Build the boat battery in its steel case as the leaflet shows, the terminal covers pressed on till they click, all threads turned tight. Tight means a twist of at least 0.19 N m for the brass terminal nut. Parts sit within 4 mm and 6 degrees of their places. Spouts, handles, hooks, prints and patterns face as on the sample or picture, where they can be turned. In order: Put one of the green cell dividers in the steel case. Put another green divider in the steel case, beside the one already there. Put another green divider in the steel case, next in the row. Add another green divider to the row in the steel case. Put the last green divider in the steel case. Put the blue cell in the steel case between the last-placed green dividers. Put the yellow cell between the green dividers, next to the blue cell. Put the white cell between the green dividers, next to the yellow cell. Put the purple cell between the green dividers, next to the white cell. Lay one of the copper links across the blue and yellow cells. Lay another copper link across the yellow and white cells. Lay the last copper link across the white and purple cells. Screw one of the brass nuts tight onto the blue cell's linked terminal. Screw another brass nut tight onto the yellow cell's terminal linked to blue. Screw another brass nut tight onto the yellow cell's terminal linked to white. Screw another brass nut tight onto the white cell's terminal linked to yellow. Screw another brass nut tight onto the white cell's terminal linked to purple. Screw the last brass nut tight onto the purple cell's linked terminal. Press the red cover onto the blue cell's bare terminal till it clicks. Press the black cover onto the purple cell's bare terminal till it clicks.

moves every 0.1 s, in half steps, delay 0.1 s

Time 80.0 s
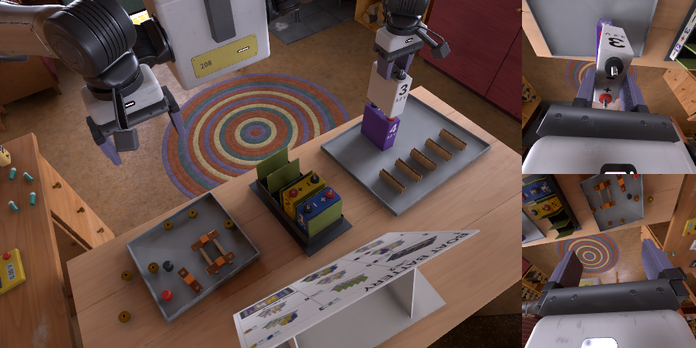C553 R443598341500600500413500451094e376570384 L557637420500600500405500468040e588594495

L411500436500556500500e469482410
L413502436500556500500e465488410
L413502436500558500500e461492411
L411500436500558500500e455494410
L411500436500556500500e451496412
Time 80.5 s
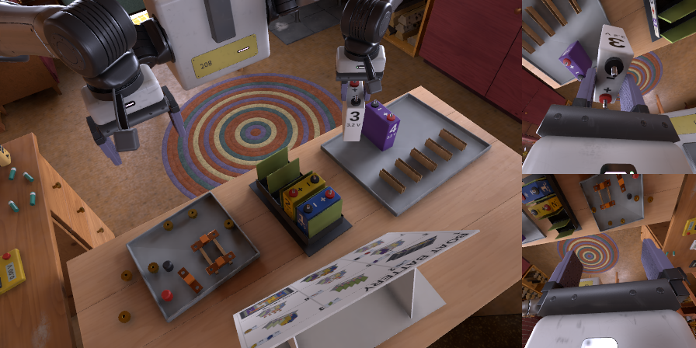C553 R443598341500600500413500451094e376570384 L535638405500600501401500516040e580592476

L411502436500556500500e447502413
L411502436498556500500e440504416
L411504436500556500500e436508419
L414504438500554502500e435510425
L424508442500550500500e437514434
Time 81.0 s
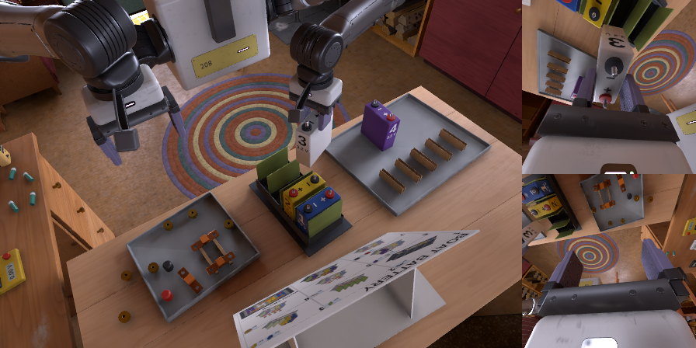C553 R443598341500600500413500451094e376570384 L511641388500600501423500564040e565593452

L439512452498540500500e447514447
L457514467500528500500e461514464
L479508481500516500500e479508481
L495502491e493504493
Le500498500
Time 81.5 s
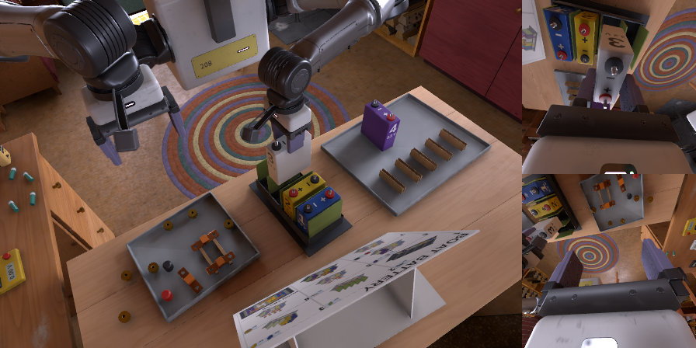C553 R443598341500600500413500451094e376570384 L498645379500600500444500583040e553597440

L502494500
hold
hold
hold
L502494498
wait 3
L500504498
L500514498
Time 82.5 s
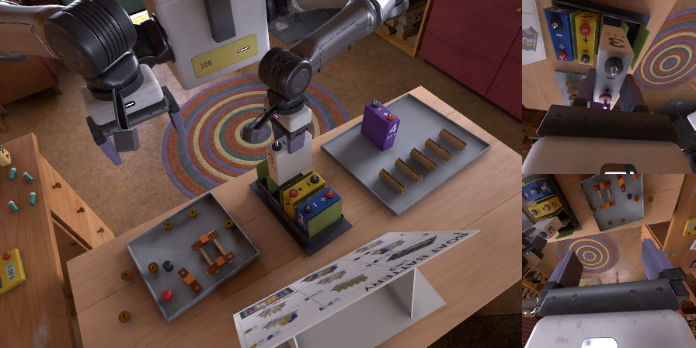C553 R443598341500600500413500451094e376569384 L498645379500600500444500583040e553597439

L500518500
L502516500
L502518500
L500524500
L500534498
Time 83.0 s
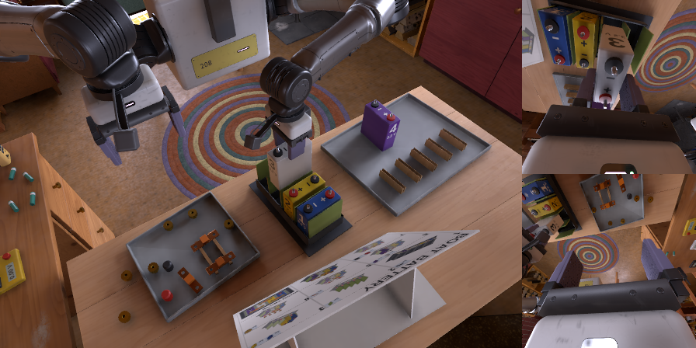C553 R443598341500600500413500451094e376570384 L498650379500600500444500583040e553600439

L500540498
L500540500
L500532500
L500524500
L500518498
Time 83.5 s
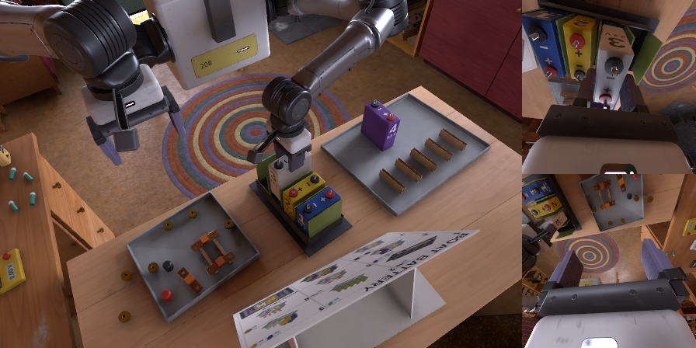C553 R443598341500600500413500451094e376570384 L498662379500600500444500583040e554606437

L500516498
L500518500
L502522500
L500526498e500512498
L500524498e500512498
